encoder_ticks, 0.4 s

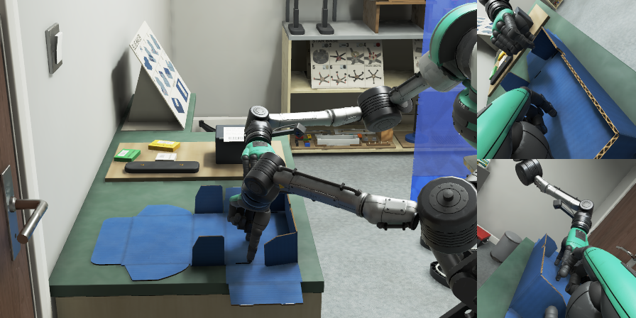R joints 44 33 -36 77 112 -73 -79, 513 -78 50, -1 54 -84, -1 84 54, 28, tips 17 17 107, 16 76 108, 7 43 74, -10 40 66, -22 39 60. L joints 59 36 -56 82 85 -64 -62, 556 92 17, 19 -1 -98, -2 100 -1, 49, tips 14 -1 124, 14 -86 126, 6 -44 72, -10 -41 64, -21 -39 58. Torso joints 232. Base. Camera 591 1396 682, -1 -94 -35, -100 1 -1
2552,2425,1637,2919,3325,1218,1144,28,17,17,107,16,76,108,7,43,74,-10,40,66,-22,39,60,2718,2454,1412,2982,3012,1319,1341,49,14,-1,124,14,-86,126,6,-44,72,-10,-41,64,-21,-39,58,232,0,0,2048

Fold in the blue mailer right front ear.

2512,2366,1646,2912,3353,1257,1100,27,15,18,106,16,76,108,7,43,73,-10,40,66,-22,39,60,2703,2442,1412,2945,3026,1329,1302,49,15,-3,124,15,-91,125,6,-44,72,-10,-41,64,-21,-39,58,231,0,0,2048
